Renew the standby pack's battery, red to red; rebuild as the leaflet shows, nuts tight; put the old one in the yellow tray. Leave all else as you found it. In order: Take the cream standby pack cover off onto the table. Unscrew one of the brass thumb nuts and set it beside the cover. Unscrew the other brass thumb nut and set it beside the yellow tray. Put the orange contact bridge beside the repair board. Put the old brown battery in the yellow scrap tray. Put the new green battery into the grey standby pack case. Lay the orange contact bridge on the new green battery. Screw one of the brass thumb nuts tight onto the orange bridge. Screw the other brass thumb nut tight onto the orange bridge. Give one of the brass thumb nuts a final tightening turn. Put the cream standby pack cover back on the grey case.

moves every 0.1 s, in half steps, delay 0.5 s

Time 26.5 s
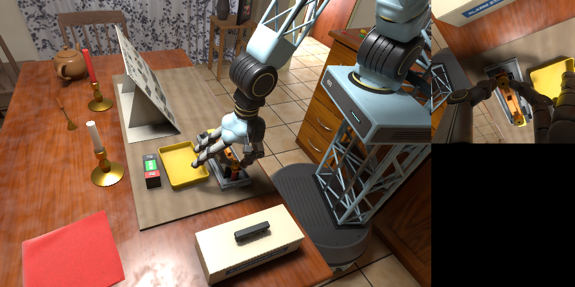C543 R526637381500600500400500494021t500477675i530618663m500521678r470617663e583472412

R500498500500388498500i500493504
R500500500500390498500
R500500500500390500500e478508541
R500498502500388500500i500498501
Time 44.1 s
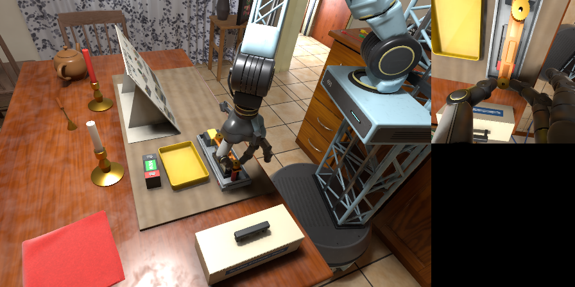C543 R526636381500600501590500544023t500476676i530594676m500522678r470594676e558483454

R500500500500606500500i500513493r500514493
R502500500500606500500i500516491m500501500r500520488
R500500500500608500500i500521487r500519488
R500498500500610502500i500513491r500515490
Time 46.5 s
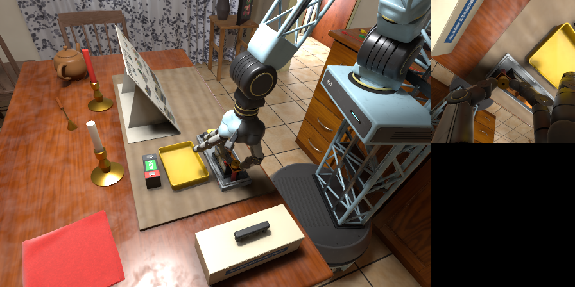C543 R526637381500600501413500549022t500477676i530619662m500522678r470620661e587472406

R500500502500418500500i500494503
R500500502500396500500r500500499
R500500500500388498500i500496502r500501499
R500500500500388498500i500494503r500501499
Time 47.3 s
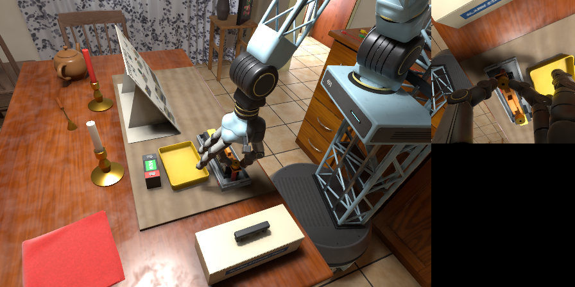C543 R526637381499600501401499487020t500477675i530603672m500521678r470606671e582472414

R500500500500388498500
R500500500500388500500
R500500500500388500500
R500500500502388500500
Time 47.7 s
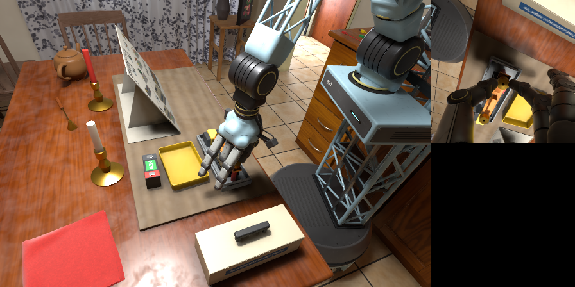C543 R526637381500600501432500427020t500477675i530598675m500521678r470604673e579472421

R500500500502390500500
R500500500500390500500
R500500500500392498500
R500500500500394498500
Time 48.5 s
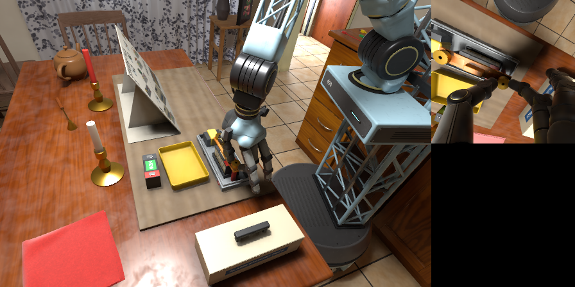C543 R526637381500600501575501433020t500477675i530595676m500520678r470602674e568476439

R500496500500426500500
R500496500500454500500
R500496500500478500500
hold
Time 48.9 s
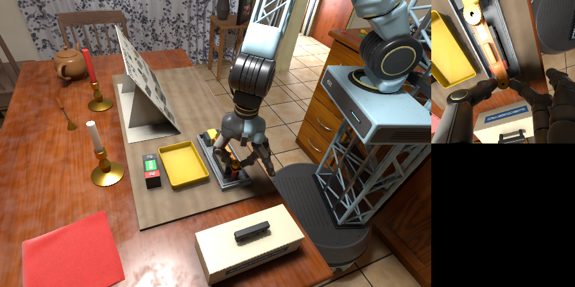C543 R526636381500600500600500503020t500477675i530595676m500521678r470602674e562480449

hold
hold
hold
R502476500500502500500
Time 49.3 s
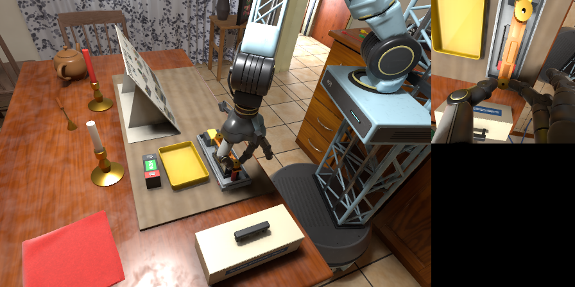C543 R526636381500600500584500555020t500477675i530595676m500521678r470602674e557484456

R507456493500506500500
R529464469500514500500
R552494444500522500500
R566530426500522500500
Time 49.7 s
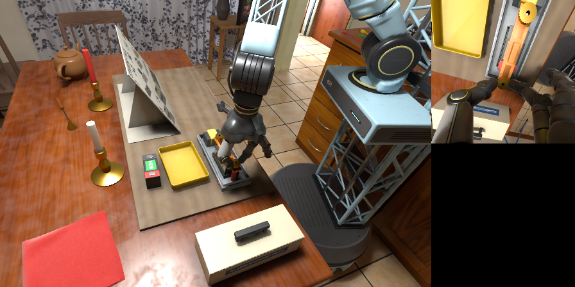C543 R526636381500600500582500557020t500477675i530595676m500521678r470602674e557485456

R570550424500520500500e481518420
R567570430500518500500
R559580435498520500500
R545582453498516500500
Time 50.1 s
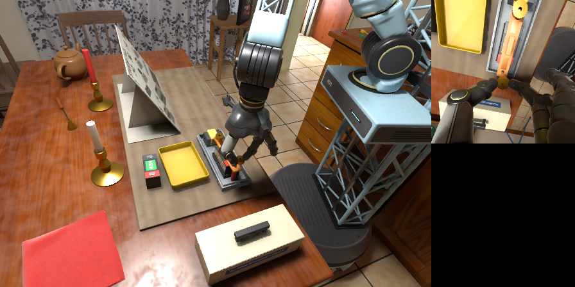C543 R530630378500600500586500552020t500477675i530595676m500521678r470602674e561481456

R523576475498512500500
R507562493
R502544500500504500500
R500522502
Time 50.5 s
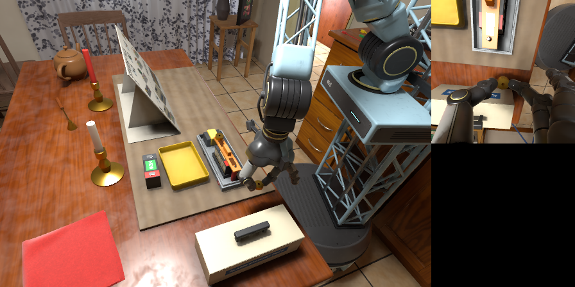C543 R543641363500600501592500538020t500477675i530595676m500521678r470602674e558484439

R500508502
hold
hold
R500500500
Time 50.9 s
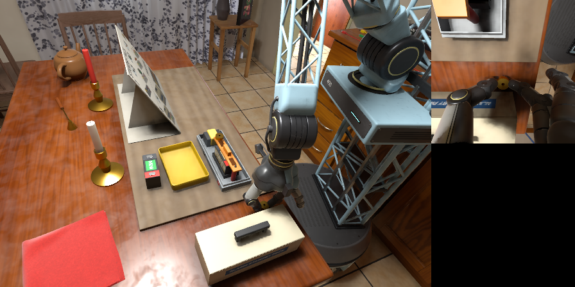C543 R547656358500600500595500531020t500477675i530595676m500521678r470602674e554491425

hold
hold
hold
R500500500
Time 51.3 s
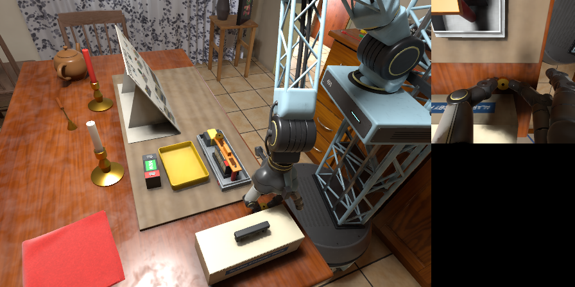C543 R547657358500600500595500531020t500477675i530595676m500520678r470602674e553493423

hold
hold
hold
R500500500
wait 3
Rt500512496i500499501m500481493r500499500
Rt500506498m500491497
Rt500499500i500500499m500499500r500501500
Ri500500499m500501500r500501500
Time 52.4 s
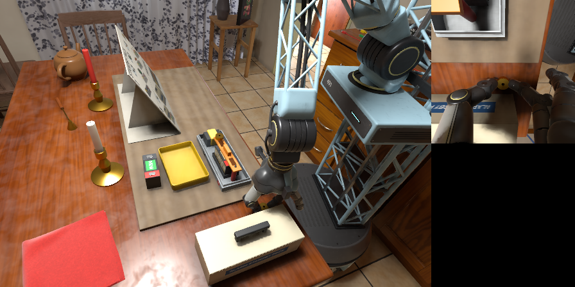C543 R547657358500600500595500531020t500477675i530595676m500521678r470601674e553492423

Rt500499500
Ri500501500m500501500
Rt500499500i500503499m500501500r500501499
Rt500494500i500506498m500506500r500504497
Rt500493500i500517491r500512492
Ri500519489r500517488
Rt500498500i500519487r500515489
R500486500i500512491r500512491
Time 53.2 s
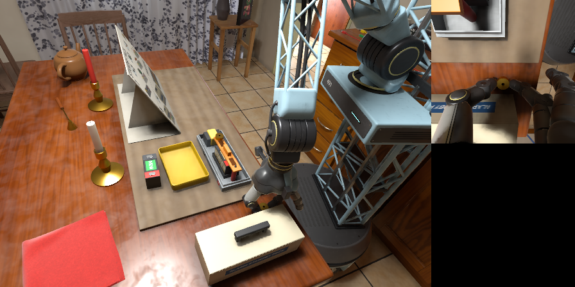C543 R547657358500600500595500531025t500475676i530595675m500523678r470601674e553492423

R500464502i500510492m500499500r500508493
R500450502498514500500m500498500
R500448502500536500500t500504499i500501500m500492498r500499500
R500452502500554500500t500501500i500501499m500499500r500503497
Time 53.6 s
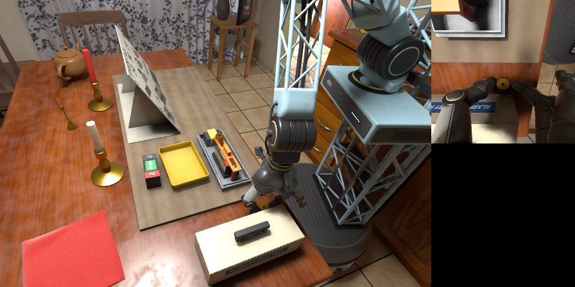C543 R547657358500600500595500531036t500469676i530612666m500528678r470614665e553492423

R498454504500564500500m500501500
R499458510500568500500r500505496
R497462512500570498500i500505496r500505496
R498466514500570498500i500505496r500505496
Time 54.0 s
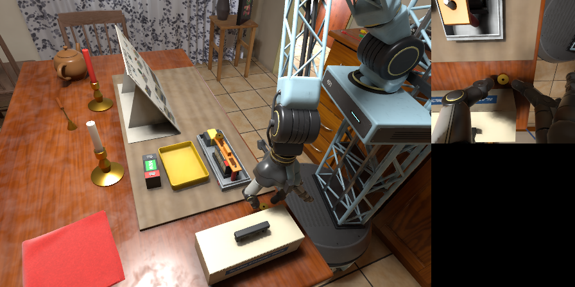C543 R547650358500600500597501524035t500469676i530624657m500527678r470621661e556489426

R494466519500568500500
R494470523500568500500
R494472523500568500500
R493474527500570498500r500502498
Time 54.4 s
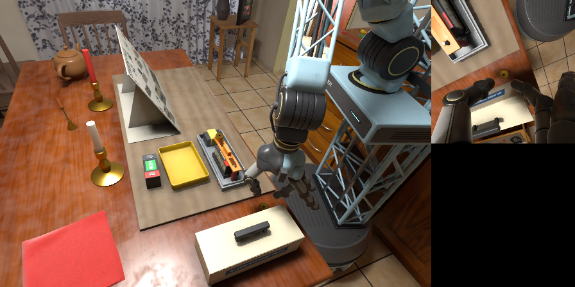C543 R547641360499600500598501479033t500470675i530620661m500527678r470621661e565480427

R493476531500570500500
R492480535500570500500
R492482537500568500500
R490486541500568498500
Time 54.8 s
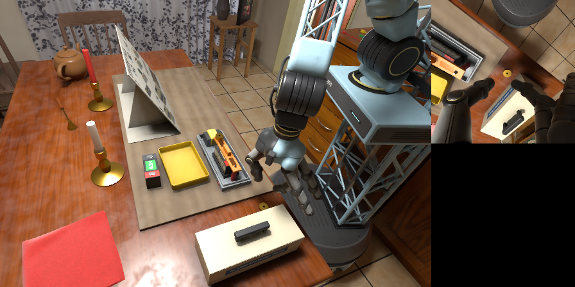C543 R546635363499600500576500435033t500470676i530624657m500527678r470623658e573474427

R489488543500568500500
R487488544500568500500
R487488544500568500500
R487490544500570500500
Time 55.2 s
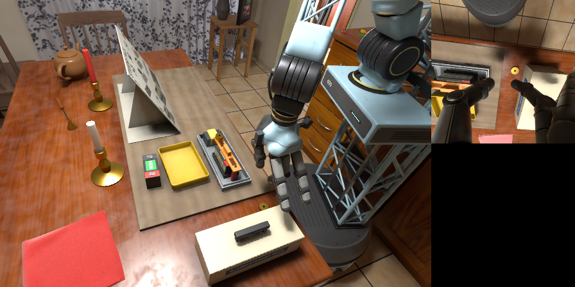C543 R545630370499600500536500407033t500470676i530625657m500527678r470623659e581469428

R484490542500570500500
R482490540500568500500
R478488541500568500500
R478488541500568500500
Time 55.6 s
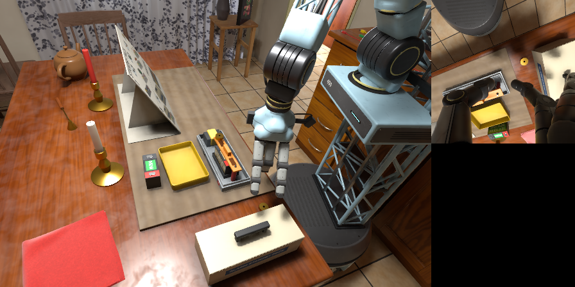C543 R542628378500600500487500401033t500470676i530625657m500527678r470623659e587465430

R476490539500570500500
R474490537500570500500
R472490535500568500500
R471488533500568500500
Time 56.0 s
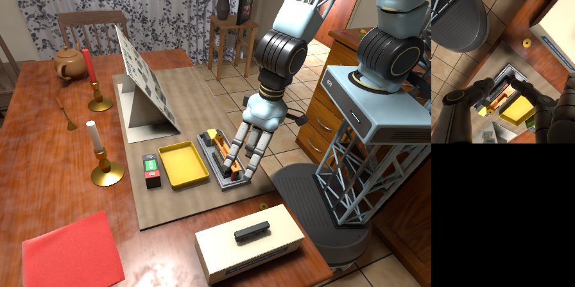C543 R539626387499600499442499419033t500470676i530625657m500527678r470623659e591463431

R471488533500568500500
R469488534500568500500
R467490532500568500500
R465490532500570500500
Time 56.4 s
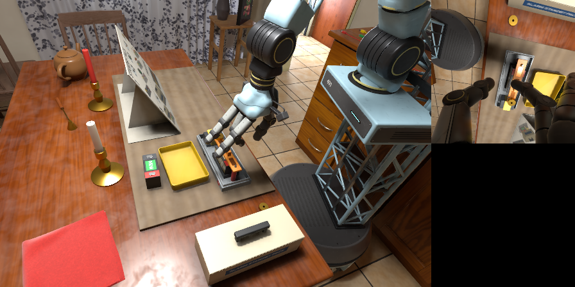C543 R534623394500600499410499457033t500470676i530625657m500527678r470623659e594462431

R465490532502570500500
R467492530500568500500
R467494528500568500500
R471500525500568500500
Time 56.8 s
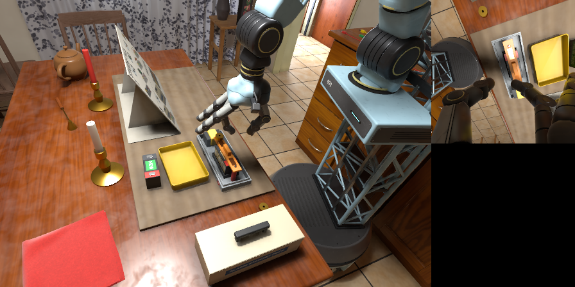C543 R528621401500600499400500504033t500470676i530625657m500527678r470623659e595462431

R476506521500570500500
R482514518500570500500
R484520516500568500500
R487526509500566502500
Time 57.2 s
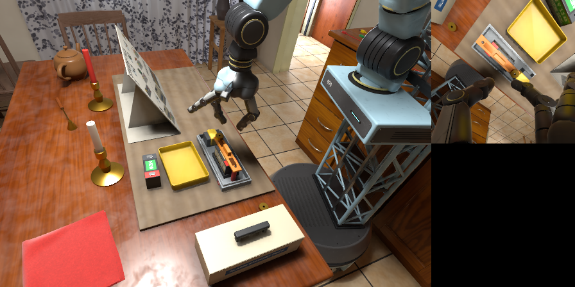C543 R521619407500600499414500552033t500470676i530625657m500527678r470623659e594462429

R492532505502562502500
R496532502500550500500
R500530502500530500500
R500522504500514500500
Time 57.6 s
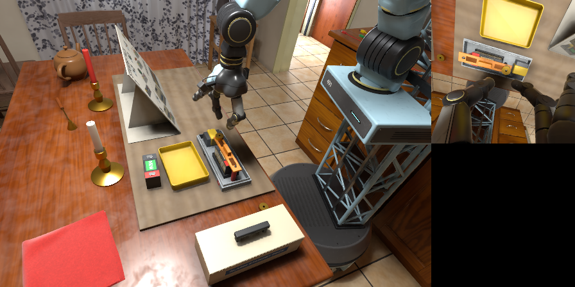C543 R516621411500600499450501586033t500470676i530625657m500527678r470623659e591464426

hold
R500502500
hold
hold
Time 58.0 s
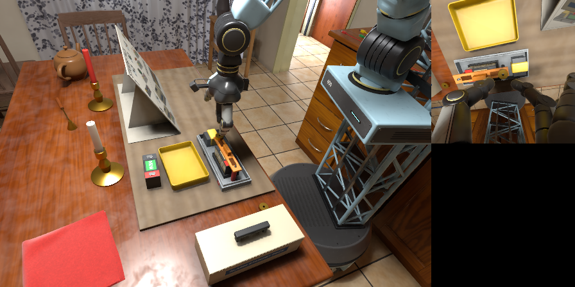C543 R514627412500600500487500599033t500470676i530625657m500527678r470623659e587467421

hold
hold
R498520498
R496540496500502502500
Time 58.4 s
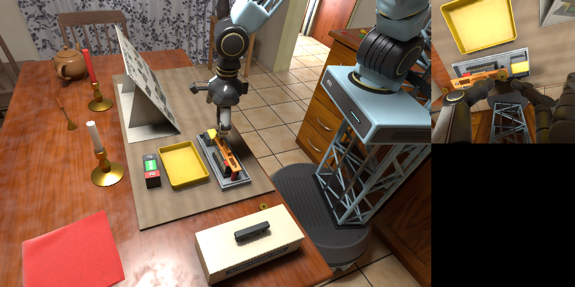C543 R514629413500600500491500600033t500470676i530625657m500527678r470623659e585469419

R498548496
R500538498
R502520500
R500508500
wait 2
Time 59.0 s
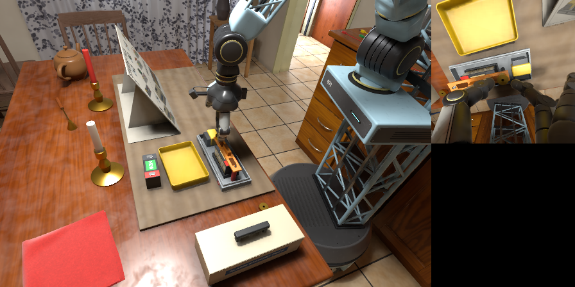C543 R514634412500600500491500600033t500470676i530625657m500527678r470623659e583470418

Rt500500501
hold
hold
R500500500t500502500m500497500r500502498
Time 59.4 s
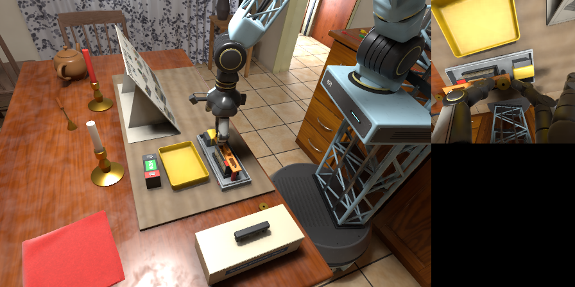C543 R514638412499600500492500600033t500470675i530625657m500527678r470623659e579473417

R500498500t500505500m500496500
Rm500496500
R500498500500502500500t500505500m500496500
Rt500505500m500496500
R500498500500496500500t500501500m500499500
R500500500502482500500t500506497i500498501m500489496r500501499
R500500500502464500500t500513494i500495505m500479491r500497502
R500500500500436500500t500518492i500493506m500471487r500493505
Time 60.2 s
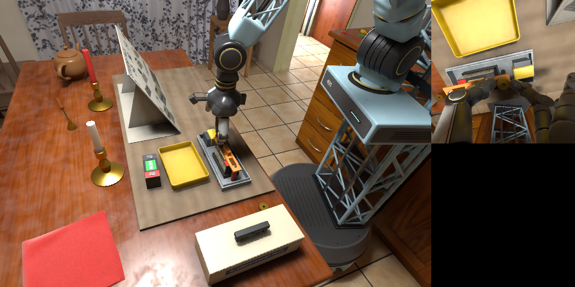C543 R514638412499600500492500600026t500474676i530625657m500524678r470622659e579473417

R500498502500412500500t500517493i500492506m500473488r500492506
R500498502500400500500i500492506m500472488r500495504
R500498500500398500500i500492506r500498501
R500498500500398498500i500492505
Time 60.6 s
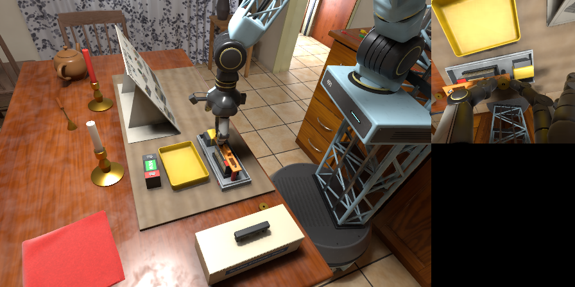C543 R514637412499600500487500599023t500476676i530624658m500523678r470622660e579473417

R500498500500396498500i500492505r500499500
R500498500500396500500i500492505r500495503
R500498500500398500500i500492505r500493504
R500498500500398500500i500492505r500493504
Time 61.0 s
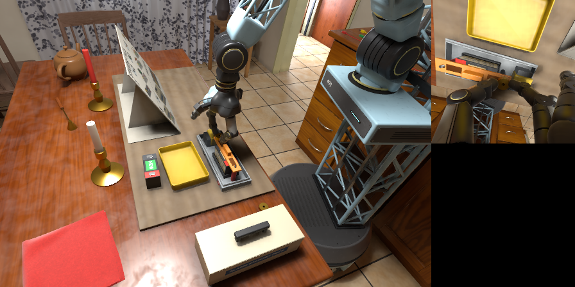C543 R514638412499600500437499578020t500478675i530615665m500521677r470609670e577472424

R500498500500398500500
R500498500500398500500i500497501r500496502e486506552
R498498500502398500500
R498498500502398500500
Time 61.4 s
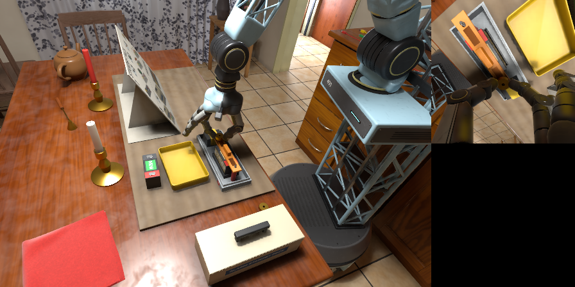C543 R514638412500600500401500515020t500478675i530606671m500521677r470608670e575472432

R500498500500402500500i500498501r500497501
R498498500500422498500
R498498500500450498500t500513495i500498501m500480492
R500498500500490500500t500505499i500501500m500493498r500501500
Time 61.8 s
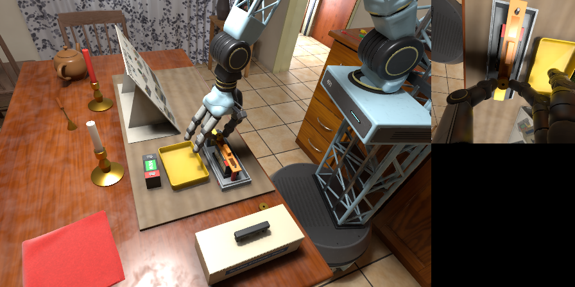C543 R514638412499600500416499445020t500478675i530598675m500521677r470601674e572472442

R500498500500526500500t500499500i500502499m500500501r500502499
R500496500500566500500m500501500
R500496500500596500500t500499499
R502496500500610500500m500500499r500501500
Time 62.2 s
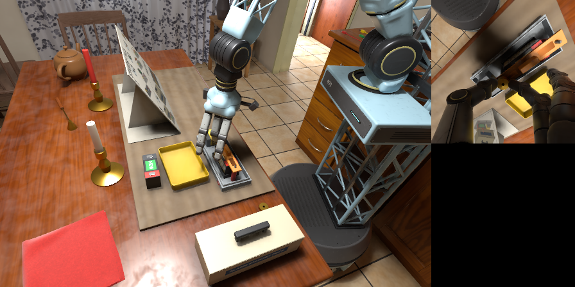C543 R514638412499600500468500405020t500477675i530596676m500520677r470597675e570474450

R502498500498612500500t500498499m500501499
R500500500498610500500t500498500
R500500500500610500500
R500500500500610500500
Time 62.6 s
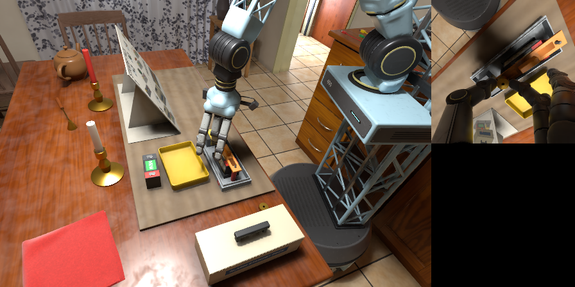C543 R514637412500600500457500410024t500475675i530597675m500522678r470598675e570474449

R500500500500610500500i500512493m500502501r500511493
R500500500500610500500t500499501i500517490r500518488
R500500500500610500500i500519487r500520487
R502500500500610500500t500499501i500515489m500501500r500515489
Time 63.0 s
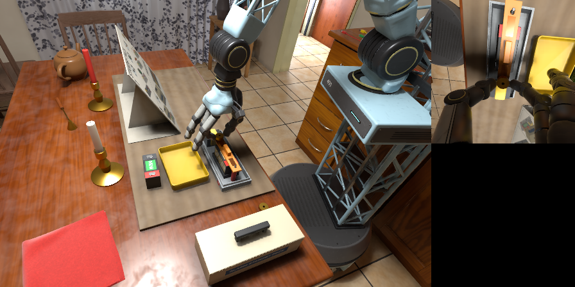C543 R514637412500600499406500467026t500474675i530598675m500524677r470599675e573472439

R502500500500610500500i500511492m500501500r500509493
R500500500500610502500t500499500r500505496
R500502500500610502500i500503497e511506457
R500502500500610500500t500503500m500497500r500501499
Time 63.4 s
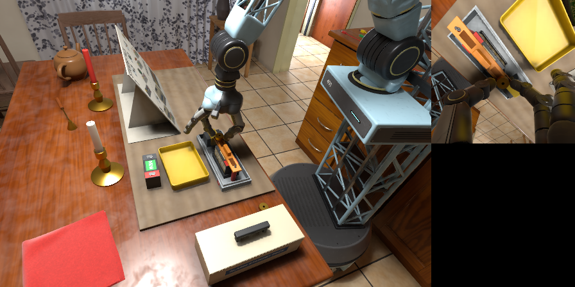C543 R514637412500600500410500543028t500473675i530607670m500525678r470608670e576472430

R500502500500610500500t500505500m500495500
R500502498500602500500
R502500500500576500500t500505500m500495500
R500500502500542500500t500501500m500498499
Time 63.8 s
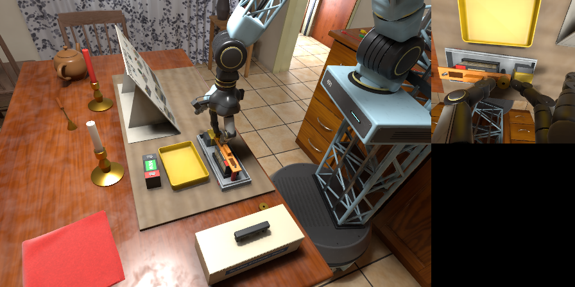C543 R514637412500600500467500594030t500472676i530624658m500526678r470623658e579472420

R500500502500502500500t500507497i500503497m500487495r500500499
R500500500500466500500t500515494i500499501m500477490r500496503
R500500500502428500500t500519492i500496504m500471487r500493506
R498498500502402500500i500494505m500472488r500493505
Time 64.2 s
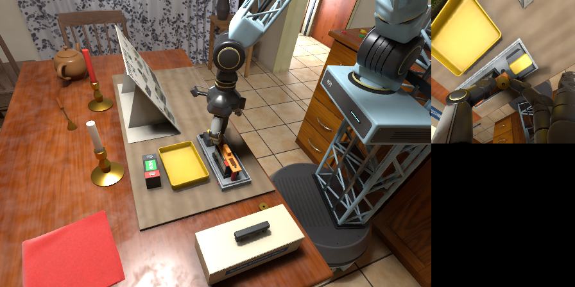C543 R514637412500600500542500591025t500475676i530620661m500523678r470623659e581474411

R498498500500390500500i500493505r500495504
R498498500500388500500i500492505r500496503
R500498500500388500500i500494504r500494504
R500498500500390500500i500494504r500497502
